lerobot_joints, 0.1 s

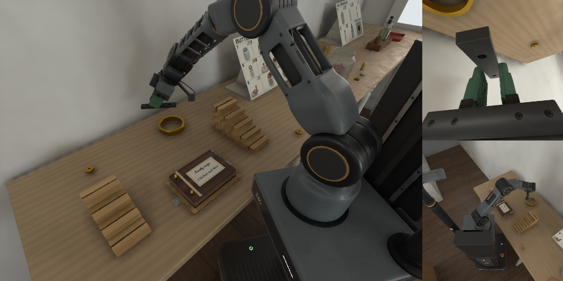R joints 59 40 88 47 39 94, 430 -457 1022, 57 -7 -82, 12 99 0, 21. Torso joints 575. Base. Camera 371 248 1445, -15 -73 -67, -98 21 -1
{"j1.pos": 59.3, "j2.pos": 40.1, "j3.pos": 87.9, "j4.pos": 46.7, "j5.pos": 38.9, "j6.pos": 93.8, "grip.pos": 22, "t1.pos": 575.0, "forward.pos": 0.0, "left.pos": 0.0, "turn_left.pos": 0.0}

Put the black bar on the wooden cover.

{"j1.pos": 56.9, "j2.pos": 35.4, "j3.pos": 97.5, "j4.pos": 49.1, "j5.pos": 31.7, "j6.pos": 99.9, "grip.pos": 0, "t1.pos": 575.0, "forward.pos": 0.1, "left.pos": 0.0, "turn_left.pos": 0.0}
